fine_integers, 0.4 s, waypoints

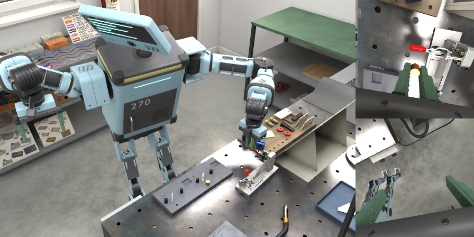R 337 -482 425, 0 0 -100, 0 -100 0, 110. L 467 301 126, 0 1 -100, 98 22 0, 16. Base. Camera 1329 -505 1125, -71 37 -59, 48 88 -2
33664,-48172,42516,31415,7,-3,11000,46661,30101,12629,-19641,-24489,-75,1635,0,0,0

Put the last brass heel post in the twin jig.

33662,-48169,42550,31427,6,7,11000,48399,15556,13253,-23141,-21259,-35,35,-4,-8,2
